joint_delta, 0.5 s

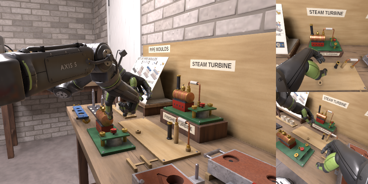R joints 52 78 -49 121 84 -54 37, 437 -249 1017, -7 38 -92, 98 20 1, 21, tips 15 22 125, 15 72 126, 6 43 74, -10 40 66, -21 39 60. L joints 57 7 -48 85 23 -74 83, 618 -64 1018, 17 -59 -79, -95 -30 1, 25, tips 15 -28 124, 24 -68 125, 6 -68 125, -10 -40 65, -22 -39 59. Torso joints 440. Camera 252 -819 1196, 40 90 -18, 91 -41 -1

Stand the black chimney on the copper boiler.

R462607508486533615626501t501500500i500500500m500501500r500500500l500500500 L607365379172545693526503t500503501i500499501m500500501r500500501l501500501
